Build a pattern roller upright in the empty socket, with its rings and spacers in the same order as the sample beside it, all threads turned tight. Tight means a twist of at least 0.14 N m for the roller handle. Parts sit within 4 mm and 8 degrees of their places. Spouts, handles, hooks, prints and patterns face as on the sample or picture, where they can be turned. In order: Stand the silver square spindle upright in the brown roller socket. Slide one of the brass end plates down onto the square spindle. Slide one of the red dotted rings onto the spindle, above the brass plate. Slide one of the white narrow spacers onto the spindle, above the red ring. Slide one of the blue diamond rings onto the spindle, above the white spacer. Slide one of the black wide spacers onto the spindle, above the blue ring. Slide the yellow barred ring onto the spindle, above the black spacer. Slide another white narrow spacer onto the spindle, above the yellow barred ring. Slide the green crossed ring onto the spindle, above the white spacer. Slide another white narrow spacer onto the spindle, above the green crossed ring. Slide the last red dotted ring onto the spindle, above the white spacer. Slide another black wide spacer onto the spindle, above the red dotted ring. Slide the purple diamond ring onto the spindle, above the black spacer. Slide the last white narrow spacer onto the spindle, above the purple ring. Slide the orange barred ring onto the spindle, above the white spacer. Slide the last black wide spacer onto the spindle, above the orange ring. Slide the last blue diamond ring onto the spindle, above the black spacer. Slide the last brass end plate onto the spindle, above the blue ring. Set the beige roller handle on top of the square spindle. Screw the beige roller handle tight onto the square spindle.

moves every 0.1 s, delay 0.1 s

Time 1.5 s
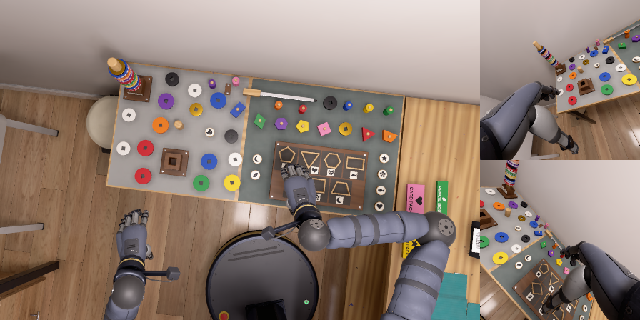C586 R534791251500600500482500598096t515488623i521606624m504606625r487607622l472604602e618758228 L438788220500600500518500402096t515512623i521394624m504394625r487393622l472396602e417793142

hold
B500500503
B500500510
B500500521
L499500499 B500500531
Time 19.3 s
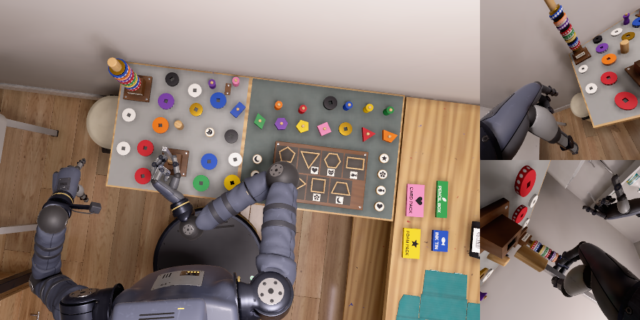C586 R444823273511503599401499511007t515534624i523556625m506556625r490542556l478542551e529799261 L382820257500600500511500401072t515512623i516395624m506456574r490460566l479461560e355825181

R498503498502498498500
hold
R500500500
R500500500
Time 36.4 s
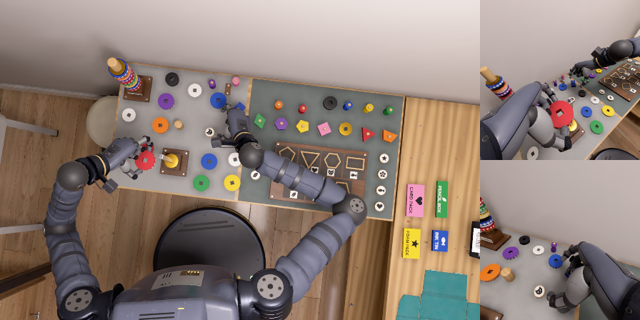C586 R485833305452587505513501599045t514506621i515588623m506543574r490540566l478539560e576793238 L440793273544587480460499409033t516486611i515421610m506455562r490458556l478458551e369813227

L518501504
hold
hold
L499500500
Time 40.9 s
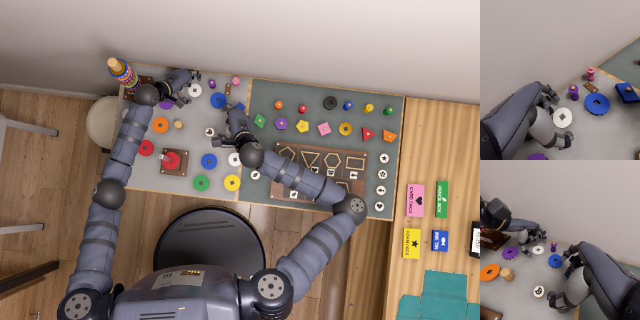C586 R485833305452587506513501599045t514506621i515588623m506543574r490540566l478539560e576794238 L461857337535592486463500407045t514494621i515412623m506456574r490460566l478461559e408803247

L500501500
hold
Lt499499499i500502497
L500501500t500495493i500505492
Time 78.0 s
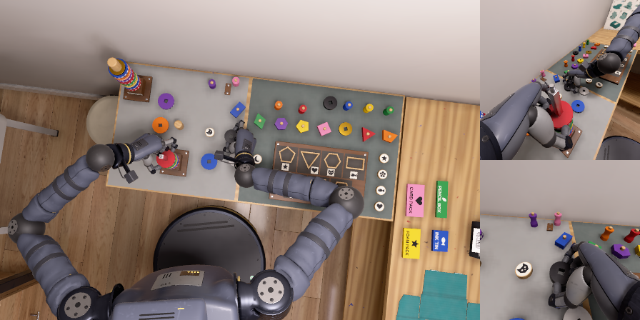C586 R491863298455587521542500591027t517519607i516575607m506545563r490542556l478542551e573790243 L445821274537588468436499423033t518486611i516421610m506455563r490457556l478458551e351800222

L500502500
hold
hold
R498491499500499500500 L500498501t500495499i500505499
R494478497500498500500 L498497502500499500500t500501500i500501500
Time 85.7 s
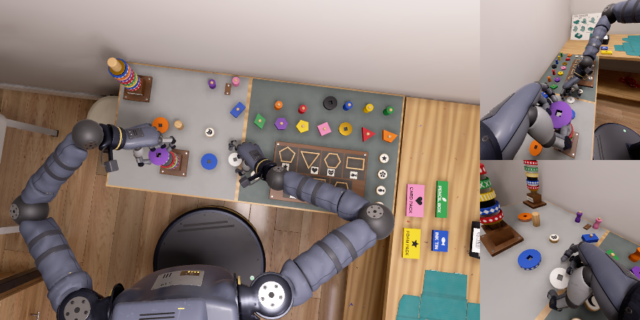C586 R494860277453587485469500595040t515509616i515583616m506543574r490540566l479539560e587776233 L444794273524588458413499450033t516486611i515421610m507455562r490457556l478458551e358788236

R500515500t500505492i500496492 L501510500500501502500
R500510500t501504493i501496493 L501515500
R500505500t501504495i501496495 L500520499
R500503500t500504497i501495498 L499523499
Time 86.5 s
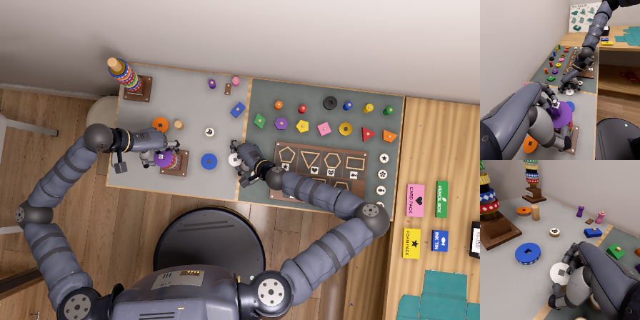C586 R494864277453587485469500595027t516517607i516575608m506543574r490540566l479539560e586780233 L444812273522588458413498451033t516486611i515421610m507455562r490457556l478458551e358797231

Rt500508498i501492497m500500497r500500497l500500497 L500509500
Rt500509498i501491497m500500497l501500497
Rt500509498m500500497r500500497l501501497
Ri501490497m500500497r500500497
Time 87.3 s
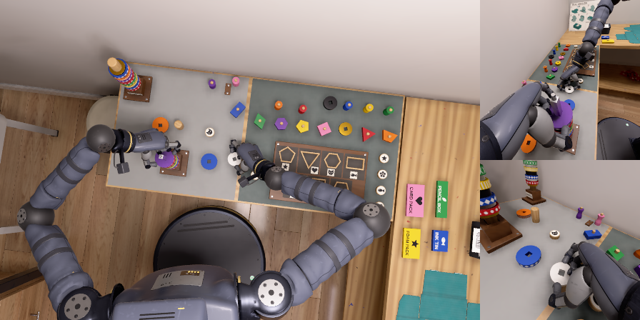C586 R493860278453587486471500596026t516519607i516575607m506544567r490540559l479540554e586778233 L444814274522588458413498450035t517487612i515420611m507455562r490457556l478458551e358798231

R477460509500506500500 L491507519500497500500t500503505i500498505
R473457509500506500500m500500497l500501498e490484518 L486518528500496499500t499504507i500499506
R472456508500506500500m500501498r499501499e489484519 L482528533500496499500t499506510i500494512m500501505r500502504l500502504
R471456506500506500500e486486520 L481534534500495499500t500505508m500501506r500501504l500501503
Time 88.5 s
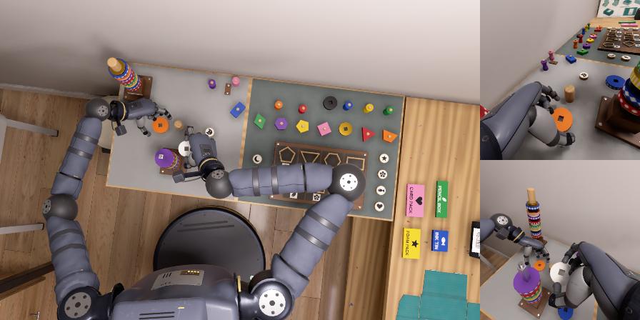C586 R455800279451587501503500600027t516519607i516575608m506545562r490542556l478542551e560755259 L432856305532587462423500436049t515497624i515409625m507457574r490459566l479461559e373807235

R466470486500507500500e455477520 L500504500r500501501
R469484489500506500500e459484516
R476497493500504500500e468494511 L500500500500500500500
R488502497500502500500
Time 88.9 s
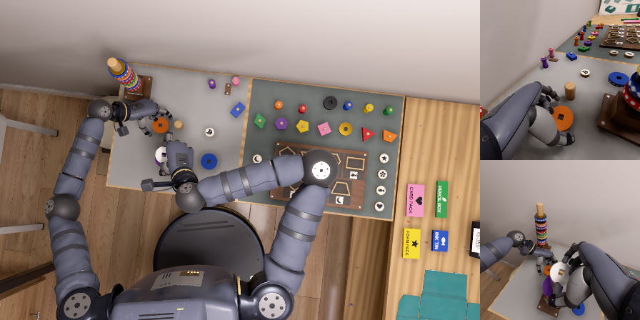C586 R443794274451587505510500599027t516519607i516575608m506545562r490542556l478542550e543749266 L431856305532587462423500436049t515497624i515409625m507457574r490460566l479461560e373807235

hold
R501500500
hold
hold
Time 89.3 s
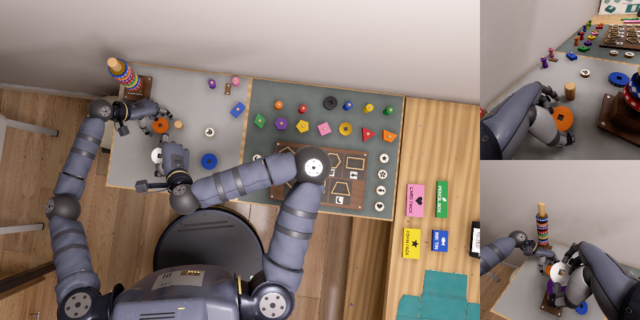C586 R443794274451587505511500599027t516519607i516575608m506545562r490542556l478542550e542749266 L432856305531587462423500436049t515497624i515409625m507457574r490460566l479461560e373807235

hold
hold
L499500500
hold
hold
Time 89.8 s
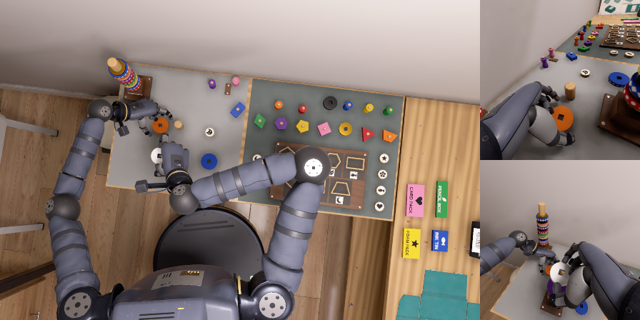C586 R443794274451587505511500599027t516519607i516575608m506545562r490542556l478542550e542749266 L431856305531587462423500436049t515497624i515409625m507457574r490460566l479461560e373807235

hold
R500507500499501500500 L500507500t500496497i500505494
R500514501 L501514500t500494493
R499518501499500500500 L501515500t499495492i500504492
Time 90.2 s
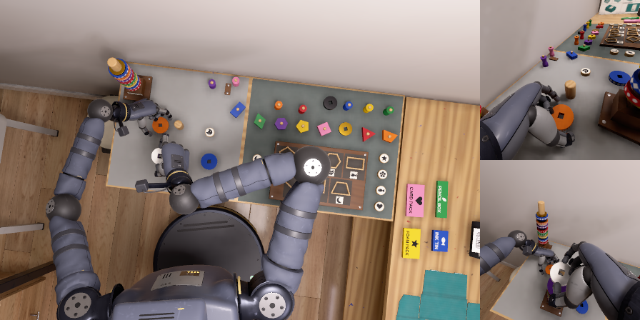C586 R443797274451587505512501599027t516519607i516575608m506545562r490542556l478542550e541751267 L431859305531587462423500436042t516493621i515415621m507457574r490460566l479461560e374808235

R500520500 L501511500i500503492
R500525499e499513502 L500507500t500495491i500504492
R500528500e496514501 Lt499493491i500504492
R500525501 L501504500t499494492i501505494e500502499
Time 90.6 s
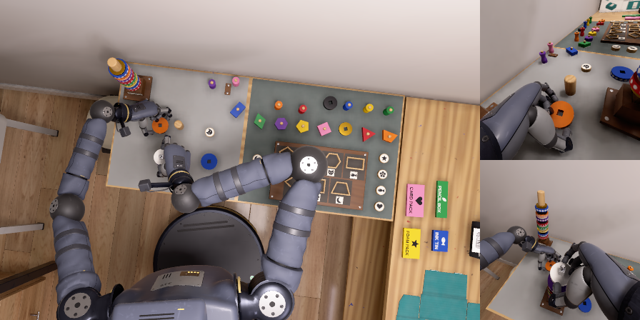C586 R442808274451587504511501599027t516519607i516575608m506545562r490542556l478542550e540757267 L431863305531587462423500436034t516487611i515419611m507457574r490460566l479461560e375809235

R500517501 Lt499499500i500501500
R500508500 Lt499497502i500504502m500500499r500500499l500500499
Lt500493502i501509501m500500497r500500497l500500497
Lt501490500i502511499
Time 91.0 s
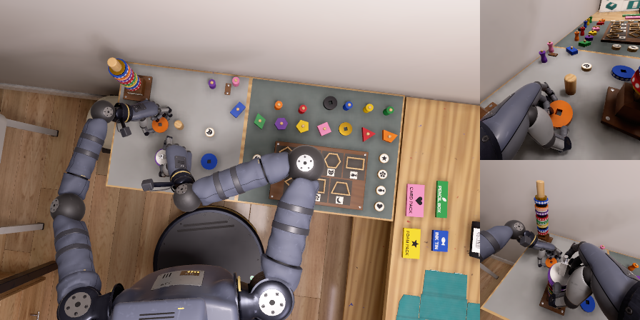C586 R442813274451587504511501599027t516519607i516575608m506545562r490542556l478542550e540759268 L431863306531587462423500436033t515486610i515420611m507457573r490460565l479461559e376808236

Li501510498m500500497r500500497l501500497
Rt501506499i501493498r500501500 L500499500m500500497r500500497l501499498
R501498500t500502500i500497500r500501500 L500491499m500500497r500500497l501499498
R503497499t500499500i500501500r500499500 L501480498500501500500t501490498m500500497r500500497l500500498
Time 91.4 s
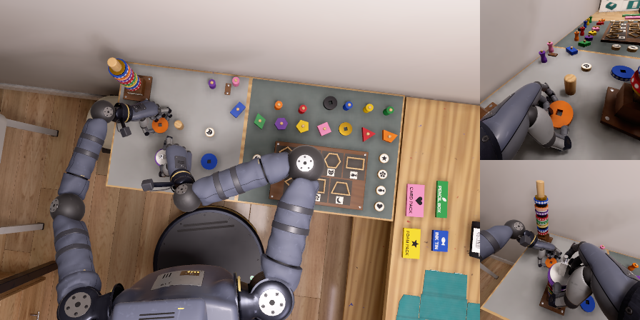C586 R443813275451587504511501599027t516518607i516575608m506545562r490543556l478542550e540759267 L431860305531587462423500436032t516486611i515421611m507457569r490460561l479460555e375808235

R511496499500499499500t500498500i500502500r500499500 L502466496500502500500m500500497r500500497l500500498
R522495500500498498500t499497502i499503501 L504457494500503500500
R536496504500496498500t499496503i499504503 L505453491500504500500m500500497r500499498l500499498
R546498509501494497500t499492510i500506510m500499505r500500503l501498502e554493476 L507452489500504499500
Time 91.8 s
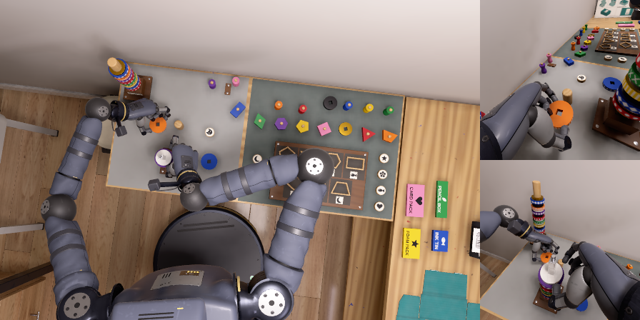C586 R452811275453588503508501600032t516515609i516579609m506545562r490542556l478542550e551758264 L433844303529587461420500439032t516486610i515421611m507457566r490460558l479460553e369804235

R551503514501493497500i500505509m500498507r500499504l501498505e556495468 L507452488500504499500
R550508517500493497500i500504506m500498507r500499507l500499504e553499464 L507453486500504500500m500499498r499499499l500499499
R548511519500493496500t499499502i499503503m500500506l500499506e547503463 L506454485499504500500
R546512522501493496500t500499501i500502501m500500505r500499504e538501465 L506452485499504500500e492481505
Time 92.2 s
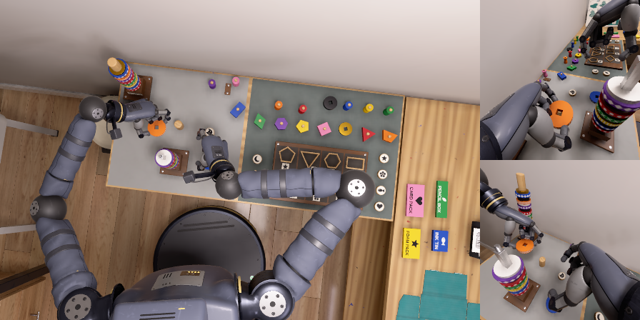C586 R474814283458591499497500600041t515509617i515586619m506543571r490541563l478540556e574757249 L436823297527587460417500444033t516486610i515421611m507456563r490459557l478458552e365798236

R546515523501493496500r500500502l501499504e531501467 L506454483499503500500m500499500r500499499e492481504
R546515523501493497500r500500502e525501470 L507455481500503500500e494483504
R546517522500494497500l500500501 L507457479500504500500e495485504
R545517523500494496500 L507458477500504499500
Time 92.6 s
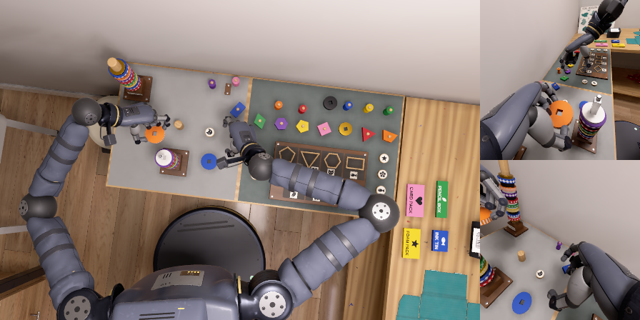C586 R494821293462592496487500599042t515508618i515586619m506543574r490541565l479539560e586758236 L439803289525588459414500448033t516486610i515421611m507455563r490458556l478458551e362790238

R545518523501494496500 L509465473
R545518523501494497500 L510475471499501500500
R545518522501494497500 L509489474
R545518521501494496500e504499493 L507501480
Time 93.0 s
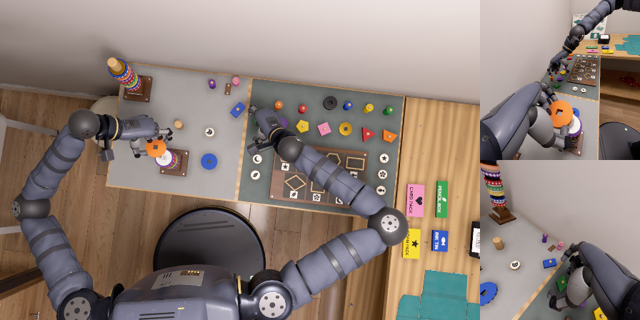C586 R514829303467594493478499598042t515508618i515586619m506543574r490541566l479539560e590759230 L443792277524587458413500450033t516486610i515421611m507455563r490458556l478458551e359787237

R545519520501495496500e501501498 L504504489
R545518521501495497500
R546519520500495497500
R547518519500495497500 L500500500
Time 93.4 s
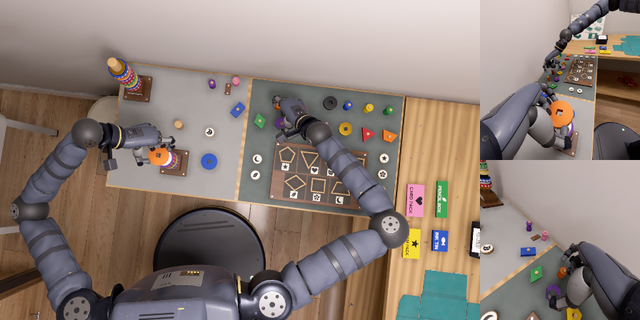C586 R534837313472596491471500596042t515508618i515586619m506543574r490541566l479539560e591761229 L444793274524587457413500450033t516486610i515421611m507455563r490458556l478458551e358788236

R547518518501495498500
R546518517501495498500
R546519516
R547519516501498499500
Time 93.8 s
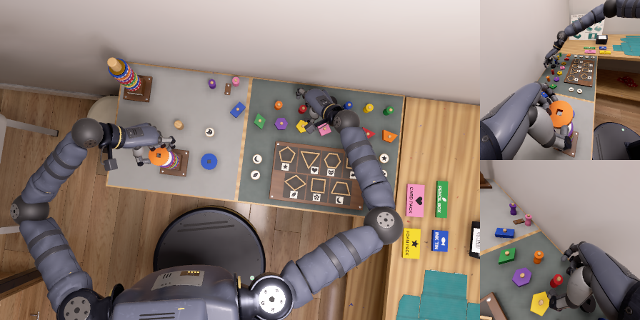C586 R555846321475596490465500594042t515508618i515586619m506543574r490541566l479539560e589769232 L444793274524587457413500450033t516486610i515421611m507455563r490458556l478458551e358788236

R547520515e488518515
R545520513500500499500
R535518510
R522515505
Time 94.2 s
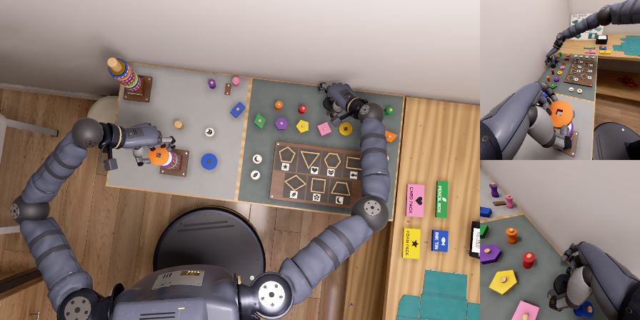C586 R574854327475596490464500593042t515508618i515586619m506543574r490541566l479539560e582778239 L444793274524587457413500450033t516486610i515421611m507455563r490458556l478458551e358788236

R511509502
hold
hold
hold
hold
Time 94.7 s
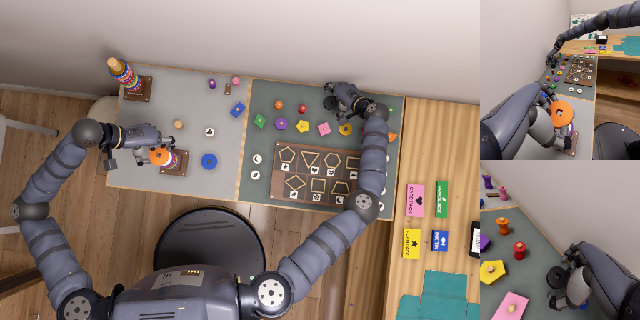C586 R576857327476596490464500593042t515508618i515586619m506543574r490541566l479539560e580780240 L444793274524587457413500450033t516486610i515421611m507455563r490458556l478458551e358788236

R500509500t500502497i500496494e496510500 L500502500
R500518500t500505493i500495493e491518502 L501505499
R500518499t500505492i500495492 L501511499
R500511500t500504493i500496493 L500518500
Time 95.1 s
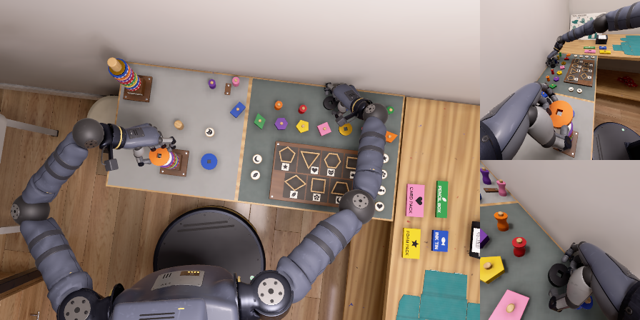C586 R577862327476597490464500593035t515512612i515581612m506543574r490541566l479539560e577785241 L444796274524587457413500450033t516486610i515421611m507455563r490458556l478458551e358790236

R499505500t501504495i501496496 L499524500
Rt501504497i501496498 L500528500
R500500500t501505498i501496499 L500526500
Rt500505499i500495500 L500521500500500501500
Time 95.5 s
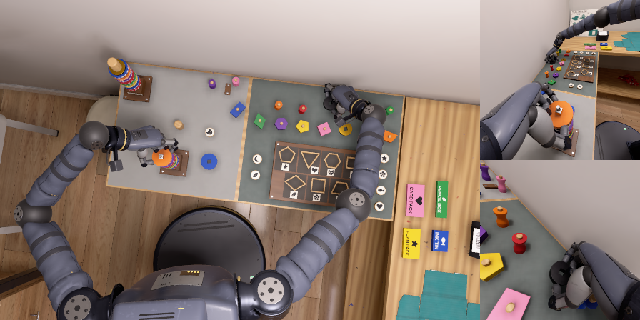C586 R576864327476597490464500593028t516517607i516576608m506543574r490541566l479539560e576786242 L444808274524587457413500450033t516486610i515421611m507455563r490458556l478458551e358795232

Rt500502500i500498500 L500511500
Rt500505499i500495498m500500498r500500498l500500498
Rt500508498i501492497m500500497r500500497l501500497
Ri501491497m500500497
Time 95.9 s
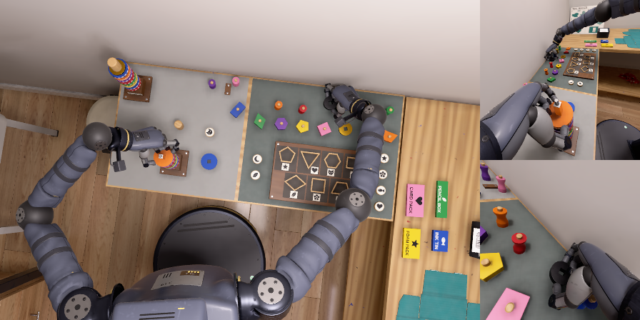C586 R576864327476597490464500593026t516518607i516575607m506543572r490541564l479539558e576786242 L444810274524587457413499450033t516486610i515421611m507455563r490458556l478458551e358796232

R500498500t501509498i502491497m500500497r500500497l501501497 Lt501493500i501507498r500499499
R497490499501501500500m500500497r500500497 L500498500t500498500i500503500r500499500
R491480498501502500500m500500497l500500498 L499497501t500501501i500499501r500501500
R481472494500503500500m500500497r500500497l500500498 L493498507500499500500t499501502i500498504r500501500
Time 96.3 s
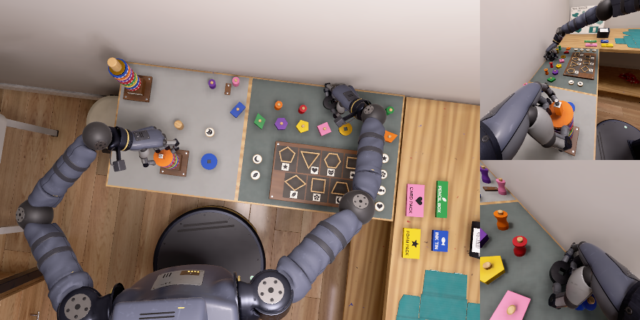C586 R575859327476597491466500594026t516519607i517575607m506543568r490540561l479540555e581783238 L444809274524587457413499450035t516487611i515420612m507455563r490458556l478458551e358796232

R470468490499504500500 L486501514500498500500t499502505i500498506
R462469487500504500500m500500497r500501497l500501498 L474506520500495499500t499504508i500498507
R457471486500504500500e515473483 L463510523500492499500t500505509i500494508m500501505r500501502l501502502
R454473484500504501500 L456514522500490500500t500504506m500500506r500501506l501502503
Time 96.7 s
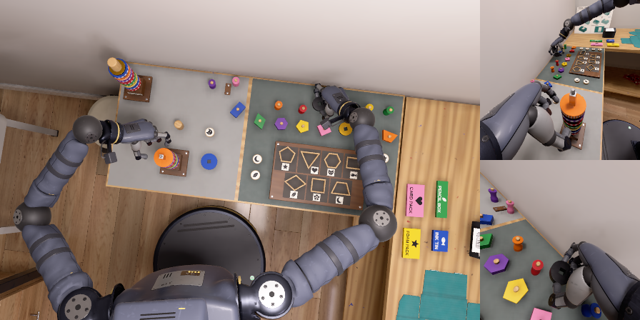C586 R560846322476597493472500596026t516519607i517575607m507544565r491541557l479540553e590771230 L434812282527587459417500444041t515491619i515415620m507455564r490459557l478459552e355795229

R454474484500504501500m500501498r499501499l500501499 L454516520500490500500m500500506r500501505l500502506
R454476484499504501500 L455517519500491500500t500501501m500500506l500501505e485498485
R454477484499503501500 L458516518501492500500t500502500r500500502e488497488
R455478483499503500500m500501499r500501499l500501499 L466512516501495500500t500502500m500501504r500500502
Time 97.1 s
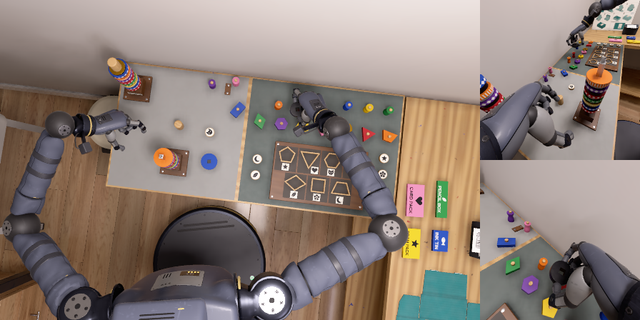C586 R537834313475597494477500597026t516519607i517575607m507545563r490542557l478541552e592764226 L412819292534587464426500432045t515494622i515412623m507456573r490460562l478461558e349795223

R455478483500504500500 L476508512r500500502l500500502
R455478484500504500500 L488505506i500499500r500500502
R455478484499504501500 L497501502500500501500r500500502
R455478483499504501500e493492512 Lr500500502
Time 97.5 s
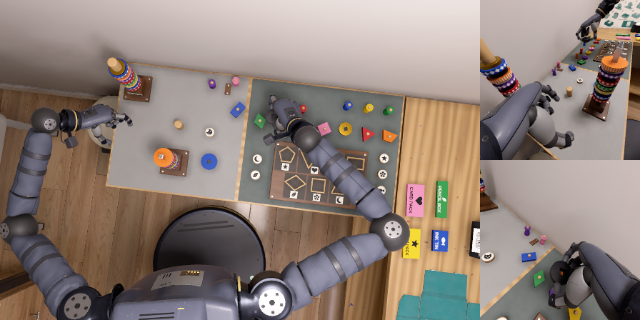C586 R520825307475597495483500598027t516519607i517575607m506545562r490543556l478542551e591761228 L407821294534587464427500432046t515495622i515411623m507457574r490460565l478461559e348795223

R455478482500504500500 Ll501500500
R455478482500504500500
R454479482500503500500
R455479482500503500500
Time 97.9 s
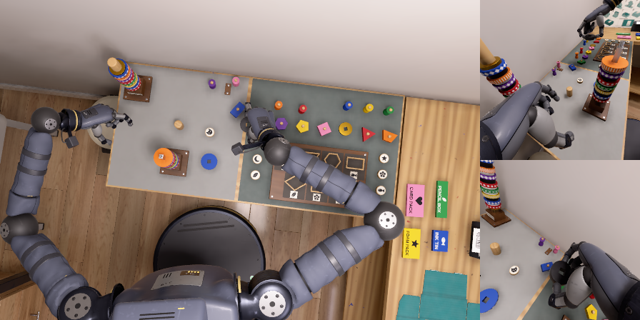C586 R500816298475597497488500599027t516519607i517575607m506545562r490543556l478542551e586758237 L407821294533587464427500432046t515495622i515411623m507457574r490460566l479461560e348795223

R455478482499503501500e476487528
R455478482499504501500
R455479481500504500500
R455480481500503500500
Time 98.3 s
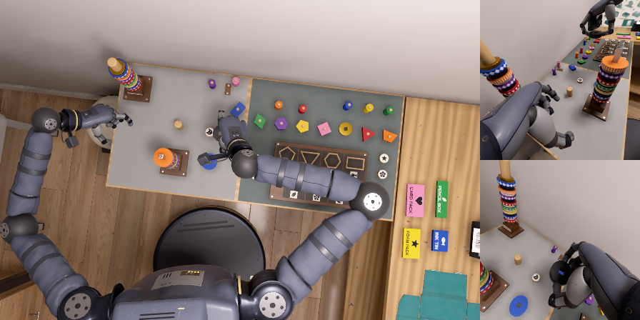C586 R478805289474597499494500600027t516519607i517575607m506545562r490543556l478542551e574753249 L407821294533587464427500432046t515495622i515411623m507457574r490460566l479461560e348795223

R455480482499503500500e458483529
R455480481499503500500e455479526
R454480481500503500500
R455483481500503500500
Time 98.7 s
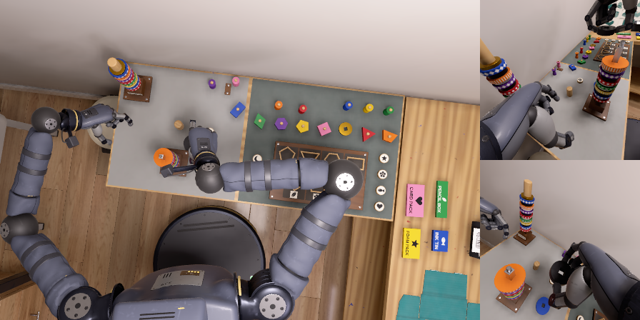C586 R460798281474597499499500600027t516519607i517575607m506545562r490543556l478542551e554745261 L407821294533587464427500432046t515495622i515411623m507457574r490460566l479461560e348795223

R456485481500503500500
R464492485500502500500 L500500500
R474498489
R487501494e484496503
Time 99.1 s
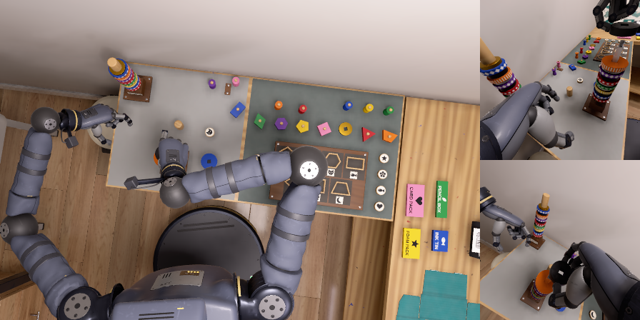C586 R444794275474597500502500600027t516519607i517575607m506545562r490543556l478542551e535742266 L407821294533587464427500432046t515495622i515411623m507457574r490460566l479461560e348795223

hold
hold
R501500500
hold
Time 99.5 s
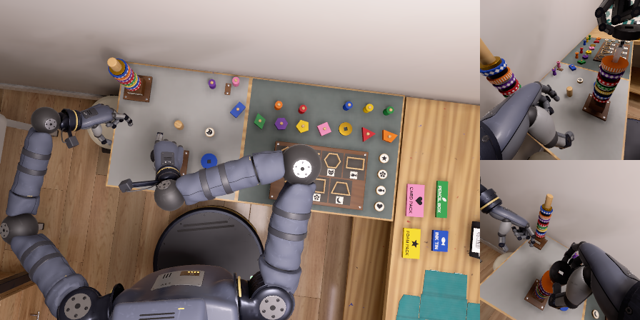C586 R443794274474597500502500600027t516519607i517575607m506545562r490543556l478542551e534741266 L407821294533587464427500432046t515495622i515411623m507457574r490460566l479461560e348795223

R500501501499500501500
R500504501497500502500
R501509501497500502500
R501515500
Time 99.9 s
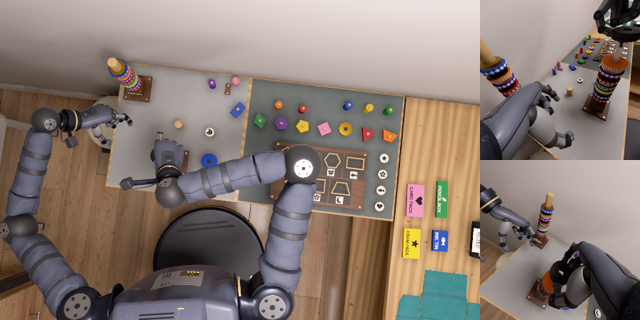C586 R443797274472596497502504600027t516519607i517575607m506545562r490543556l478542551e536743266 L407821294533587464427500432046t515495622i515411623m507457574r490460566l479461560e348795223

R500520500
R500522500
R500520499
R500517499
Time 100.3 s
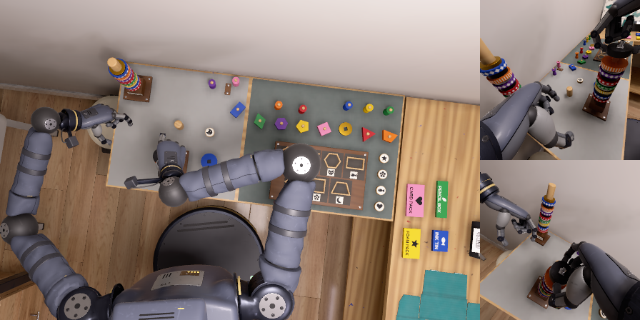C586 R443805274472596497502504600027t516519607i517575607m506545562r490543556l478542551e535748268 L407821294533587464427500432046t515495622i515411623m507457574r490460566l479461560e348795223

R500510500
hold
hold
hold
R501498500t501505499i500495499
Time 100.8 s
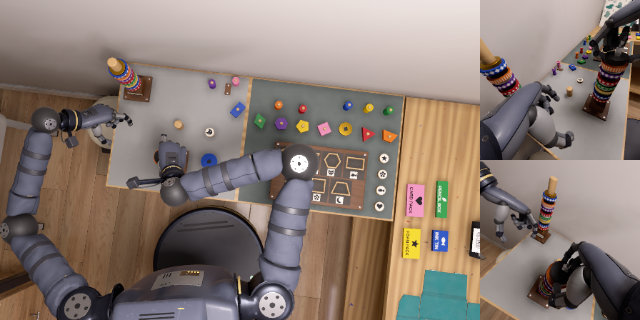C586 R443808274472596497502504600027t516519607i517575607m506545562r490543556l478542551e535750268 L407821294533587464427500432046t515495622i515411623m507457574r490460566l479461560e348795223

R503498500t500501500i500499500
R511501501500498501500t499499500i500501500e515498496
R521508502500495503500t498497501i500502500
R529522503500492505500t499496502i500503502
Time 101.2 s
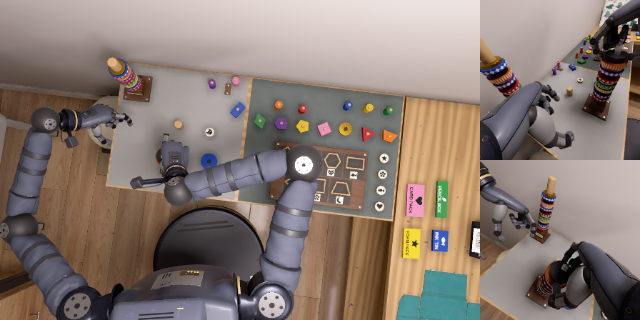C586 R447809275470595496498503600028t516517607i517576607m506545562r490543556l478542551e542751266 L407821294534587464427500432046t515495622i515411623m507457574r490460566l479461560e348795223

R534538503500490506500t498493507i499508509m500499502r500499502l500499501
R533552502499489506500t496488515i499513518m500498507r500499504l500499502e548535480
R528549501500489507500t500489514i499510514m500498507l501498505e542530477 Le500499499
R524548500500490506500t501494509m500499507r500499506l501499503
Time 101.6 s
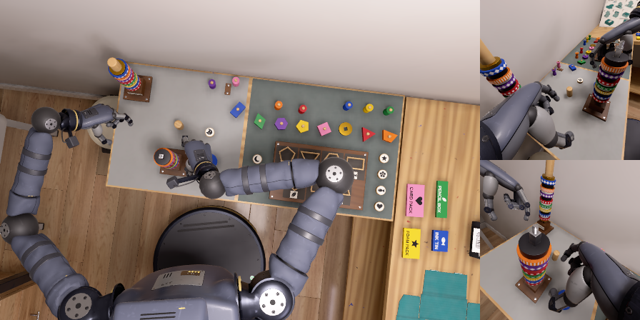C586 R461827276462592490482503598047t515505621i515591624m506543568r490542559l478541553e562764258 L408821294533587464427500432046t515495622i515411623m507457574r490460566l479461560e348795223

R523549498500490506500t502499503m500500505l501498505
R523549498500490506500t500501501m500501504r500499505
R522547499500490506500t500499500r500500502l500499504e519521480
R516538500500492505500t499498500r500500502l500500502e511517486
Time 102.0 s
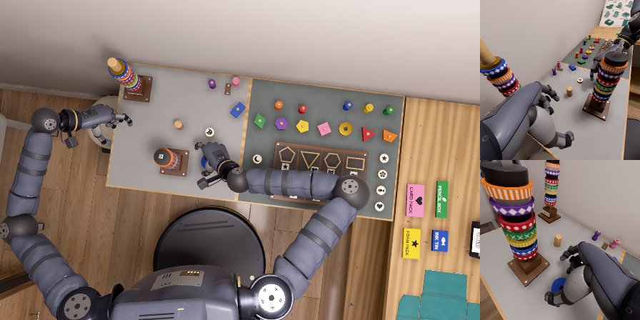C586 R471851275456588483465501594049t516504624i515590625m506544574r490540565l479539559e573775248 L407821294533587464427500432046t515495622i515411623m507457574r490460566l479461560e348795223

R509527500500495503500e505513492
R504514500e501506497
R501504500
hold
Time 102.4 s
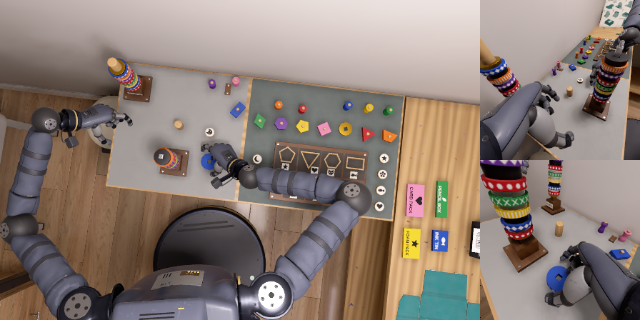C586 R473856275455587481462500593050t515502624i515590625m506544574r490541566l478539559e575779246 L407821294533587464427500432046t515495622i515411623m507457574r490460566l479461560e348795223

hold
R500507500500500501500t500502499i500497496
R499515500t500506493i500495493
R500515500t499506492i499495492
R500510500i499496492
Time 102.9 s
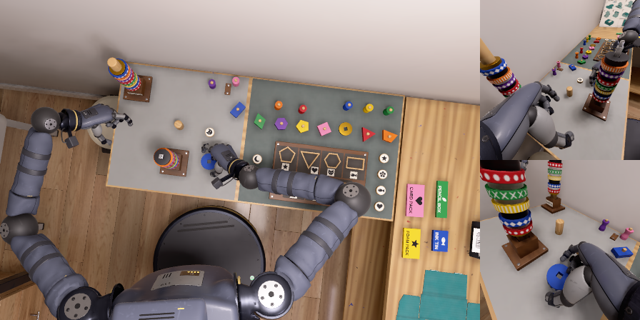C586 R473860275454587481462500593043t516507621i516585620m506544574r490541566l478539559e574783246 L407821294533587464427500432046t515495622i515411623m507457574r490460566l479461560e348795223

R500507500t499505491i500496492
R500506501t499507491i501496492
Rt499506492i501496494
Rt499501499i500499500
